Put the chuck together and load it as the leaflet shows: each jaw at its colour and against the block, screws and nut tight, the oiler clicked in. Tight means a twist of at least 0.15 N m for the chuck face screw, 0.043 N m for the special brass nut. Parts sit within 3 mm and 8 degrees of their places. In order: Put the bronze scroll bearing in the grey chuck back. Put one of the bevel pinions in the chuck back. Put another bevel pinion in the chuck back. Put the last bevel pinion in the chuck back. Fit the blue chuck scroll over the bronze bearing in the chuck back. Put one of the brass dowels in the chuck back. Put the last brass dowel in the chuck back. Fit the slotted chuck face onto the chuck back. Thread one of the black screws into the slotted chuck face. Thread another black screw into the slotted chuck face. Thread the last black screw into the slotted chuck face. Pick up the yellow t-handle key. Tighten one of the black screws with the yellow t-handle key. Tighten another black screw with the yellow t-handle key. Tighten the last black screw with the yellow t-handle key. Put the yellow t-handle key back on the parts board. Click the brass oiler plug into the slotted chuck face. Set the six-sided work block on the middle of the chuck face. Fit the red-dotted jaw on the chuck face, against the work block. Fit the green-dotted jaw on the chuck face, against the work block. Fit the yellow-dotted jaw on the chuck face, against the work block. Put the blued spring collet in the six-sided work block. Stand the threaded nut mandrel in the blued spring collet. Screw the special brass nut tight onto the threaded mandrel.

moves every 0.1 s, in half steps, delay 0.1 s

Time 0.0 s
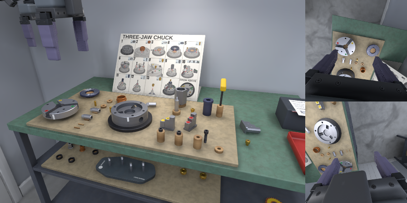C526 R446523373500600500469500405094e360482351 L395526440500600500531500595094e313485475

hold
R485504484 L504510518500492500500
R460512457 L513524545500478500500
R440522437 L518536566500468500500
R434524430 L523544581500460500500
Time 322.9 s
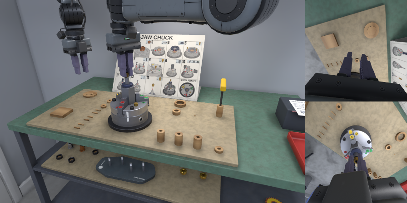C526 R474548407500600500588500547012e532495341 L423556445500600500568500573024e370435434

R500508500500614500500
R500508500500614500500
R501508497500612500500
R501508497500612500500
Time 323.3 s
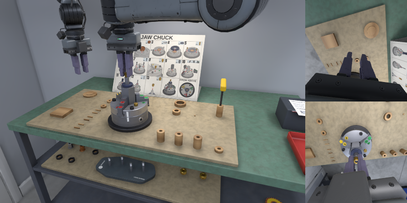C526 R474548407500600500589500454012e531494347 L423556445500600500568500573024e370435434

R500508500500614500500e493498511
R500508500499614498500e494500502
R499508498500612500500e496500495
R499508498500612500500e495500491
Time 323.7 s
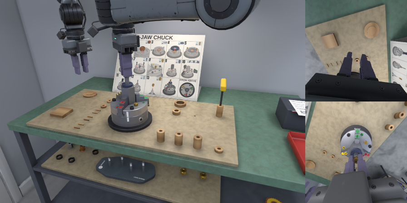C526 R474548407500600500524500403012e530494349 L423556445500600500568500573024e370435434

R500508500500614500500e495500491
R500508500500614500500e493500492
R500508500500612500500e495500493
R500506500502612499500e495502493
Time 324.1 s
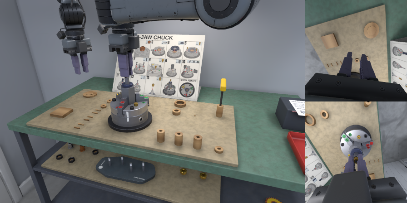C526 R474548407500600499442499418012e530494349 L423556445500600500568500573024e370435434

R500504500502608499500e497500497
R500502500500592500500
R500500500500570500500e499500503
R500500500502540499500
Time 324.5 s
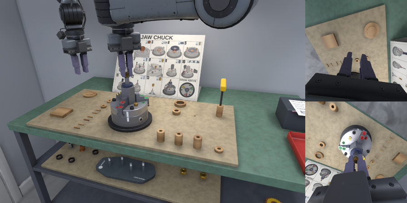C526 R474548407500600499402500479012e530493350 L423556445500600500568500573024e370435434

hold
hold
R500500500500500500510
hold
hold
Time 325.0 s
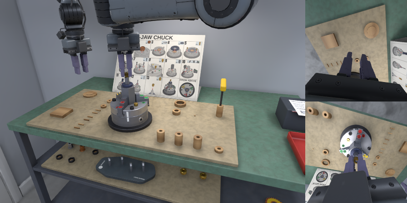C526 R474548407500600500401500490012e530493350 L423556445500600500568500573024e370435434

hold
hold
hold
R500500500500494500500
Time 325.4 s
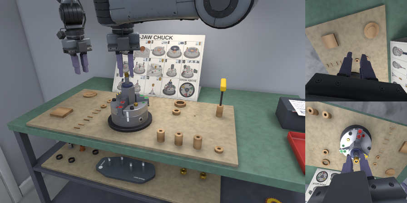C526 R474548407500600500401500490022e530493350 L423556445500600500568500573024e370435434

R500498500500468500500
R500494500500436500500
R500492500500410500500
R500492500500394500500
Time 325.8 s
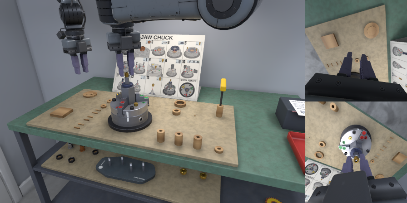C526 R474547407500600500415500448022e532494348 L423556445500600500568500573024e370435434

R500492500500386500500
R502492499498386501500
R502492499498386501500
R500492500501386502478
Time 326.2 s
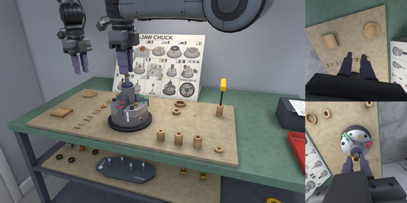C526 R474545407500600499486500401022e533495343 L423556445500600500568500573024e370435434

R500496500501386502500
R500498500500386500500
R498500501500386500500
R498500501500384500500
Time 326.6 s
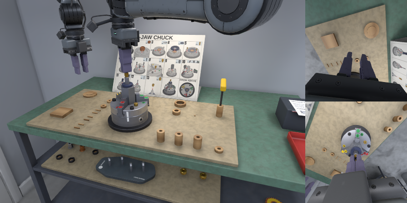C526 R474544407500600500567500426000e532496339 L423556445500600500568500573024e370435434

R500500500500384500500
R500500500500386500500
R500500500500386500500
R500500500500386500500
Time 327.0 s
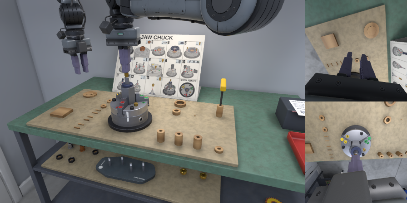C526 R474544407500600500600500505000e530496336 L423556445500600500568500573024e370435434

R500502500500386500500
R500502500500386500500
R500500500500386500500
R500500500500386500500
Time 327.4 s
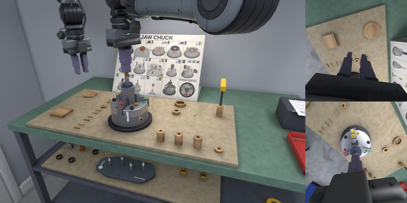C526 R474544407500600501560500580000e526496334 L423556445500600500568500573024e370435434

R500500500500384500500
R500500500500384500500
R500500500499386498500
R500500500499386498500
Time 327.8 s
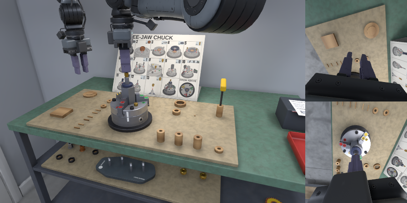C526 R474545407500600500475500597000e521495334 L423556445500600500568500573024e370435434

R500500500500386500500
R500500500500386500500e488498502
R500500500500384500500e500500500
R500500500500386500500e502500499
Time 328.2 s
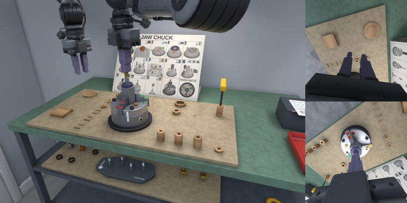C526 R474545407500600500409500543000e518494335 L423556445500600500568500573024e370435434

R500500500500394500500e500500500
R500502500500408500500e503502501
R500506500500444500500
R500510500500484500500
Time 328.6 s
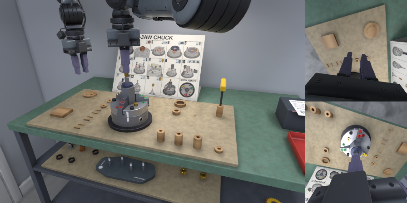C526 R474545407500600500402500479000e518494335 L423556445500600500568500573024e370435434

R500512500500522500500
R500514500500554500500
R500516500500584500500
R500518500500606500500
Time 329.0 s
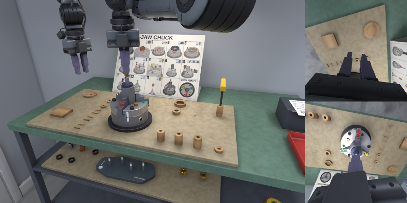C526 R474545407500600500400500505000e520495335 L423556445500600500568500573024e370435434

R500518500500616500500
R502520499502618499500
R502520499502618499500
R502520499502618499500
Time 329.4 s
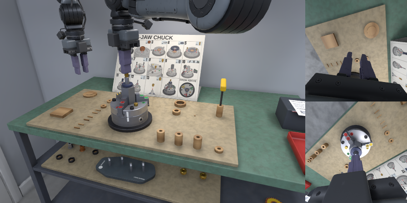C526 R474545407500600500448500585000e526496334 L423556445500600500568500573024e370435434

R502522499500618500500
R502522499500618500500
R502524499502618499500
R502524499502618499500
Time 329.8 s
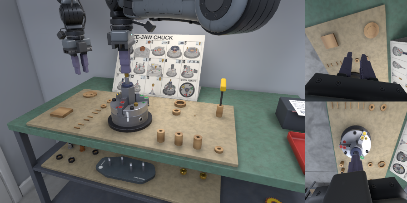C526 R474546407500600500533500595000e529496336 L424556445500600500568500573024e370435434

R504524499500618500500
R503526497500618500500
R503526497500618500500
R503528497500618500500
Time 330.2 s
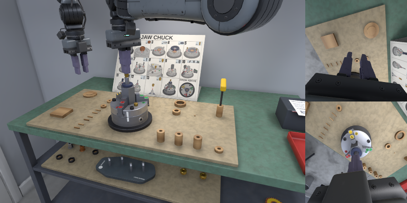C526 R474546407500600500594500535000e531496338 L424556445500600500568500573024e370435434

R503528497500616500500
R503528497499612498500
R501528497499612498500
R501528497502612499500e491498516
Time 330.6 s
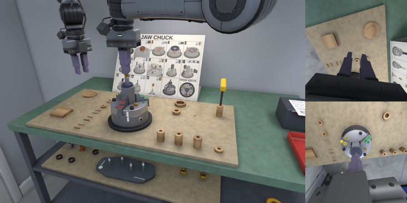C526 R474546407500600499588500452000e532495343 L424556445500600500568500573024e370435434

R501526496502612499500e488496515
R501526496502612499500e484496510
R501526497500612500500e481498507
R501526497500612500500e480500497
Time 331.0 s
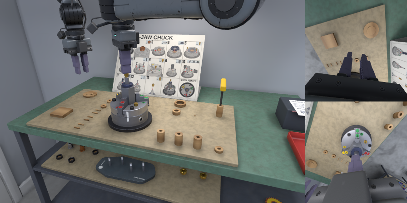C526 R474546407500600500524500403000e532493350 L424556445500600500568500573024e370435434

R501528496500612500500e482502485
R501528496502612499500e483506476
R501528496502612499500e484506474
R500526494501612502500e481506471
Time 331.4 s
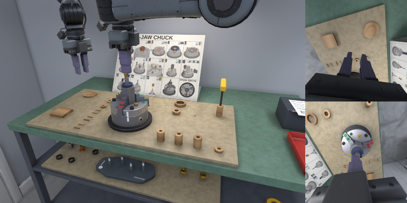C526 R474546407501600500444500417000e532493352 L424556445500600500568500573024e370435434

R498528494501602502500e480506473
R498528494500586500500e482506472
R497528492500552500500
R495526493
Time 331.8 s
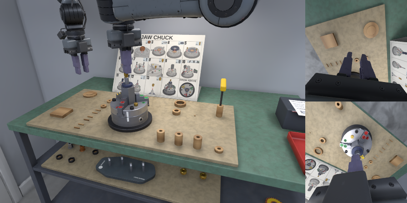C526 R475546408501600499407500462000e532493352 L424556445500600500568500573024e370435434

hold
hold
R495512493
R495498493501498502500
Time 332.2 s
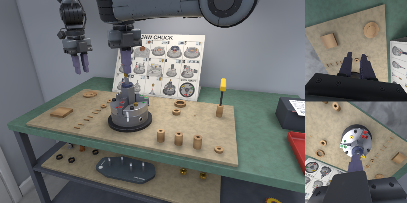C526 R475546407501600499407501463000e532493352 L424556445500600500568500573024e370435434

R494486494501476502500
R499476498501452502540
R521478499501450502540
R542488494500462500540
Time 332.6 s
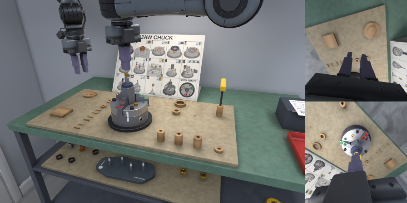C526 R475542407500600500418500442000e534493353 L423556445500600500568500573024e370435434

R569502486500480500540
R592512485500494500540
R602518483500500500534
R602518483
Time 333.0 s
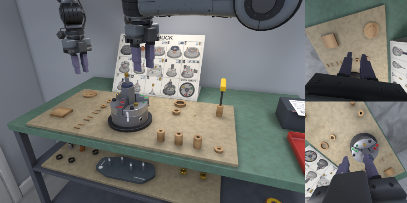C526 R495543404500600500427500432055e549494342 L423556445500600500568500573024e370435434

R600518484
R603518485
R603518485
R602518483
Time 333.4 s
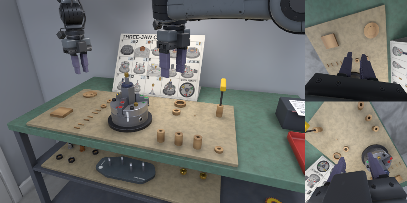C526 R517547400500600500427500432061e555494328 L423556445500600500568500573024e370435434

R600518484
R601518486
R601518486
R601518486
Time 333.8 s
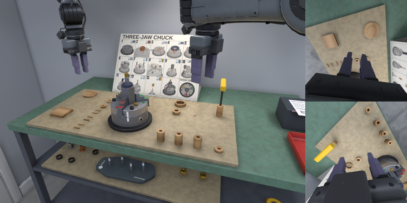C526 R537550397500600500427500432061e552494318 L423556445500600500568500573024e370435434

R601516486
R601516486
R600518484 L500500500
R598518484
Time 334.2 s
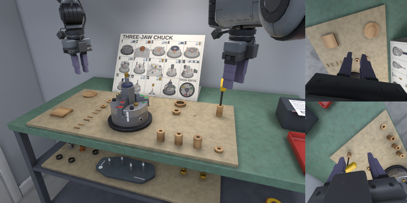C526 R560553393500600500427500432061e542495314 L423556445500600500568500573024e370435434

R593516486
R580514491
R545508495
hold
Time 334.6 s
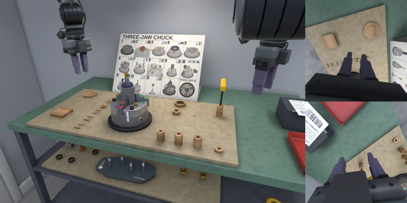C526 R579557390500600500427500432061e535496320 L423556445500600500568500573024e370435434

hold
hold
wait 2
R501500502
hold
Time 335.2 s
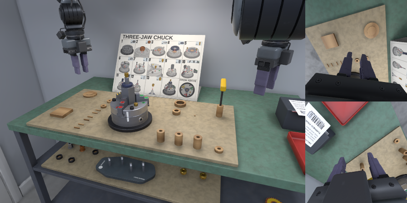C526 R579557390500600500427500432061e535496320 L423556445500600500568500573024e370435434

R501502502
hold
hold
hold
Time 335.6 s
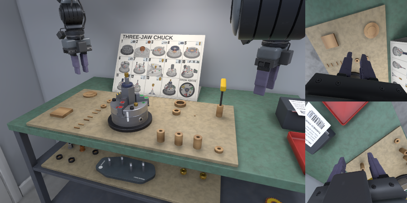C526 R579557390500600500427500432061e535496320 L423556445500600500568500573024e370435434

hold
hold
hold
hold
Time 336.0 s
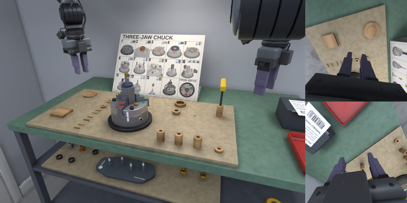C526 R579557390500600500427500432061e535496320 L423556445500600500568500573024e370435434

hold
hold
hold
hold
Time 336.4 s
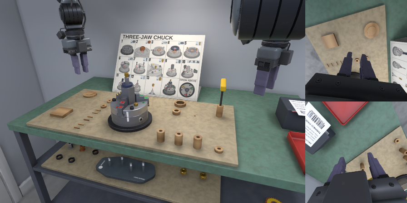C526 R579557390500600500427500432061e535496320 L423556445500600500568500573024e370435434

done
